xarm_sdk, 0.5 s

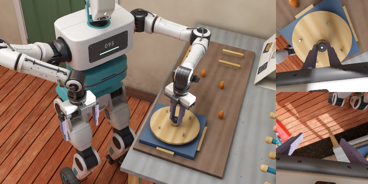R 350 -280 181, 0 0 -100, 0 100 0, 128. L 483 124 104, -1 -1 -100, 99 16 -1, 31. Base. Camera 1240 -733 1312, -56 47 -68, 61 79 4
right.set_servo_cartesian([349.8, -280.0, 180.8, 180.0, 0.0, -180.0])
right.set_gripper_position(850)
left.set_servo_cartesian([482.6, 124.2, 103.8, -179.4, 0.5, 99.2])
left.set_gripper_position(207)
base.move(0.0, 0.0, 0.0)

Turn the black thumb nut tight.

left.set_servo_cartesian([482.7, 124.2, 103.7, -179.9, 0.4, 70.8])
left.set_gripper_position(134)
base.move(-0.1, 0.0, 0.0)
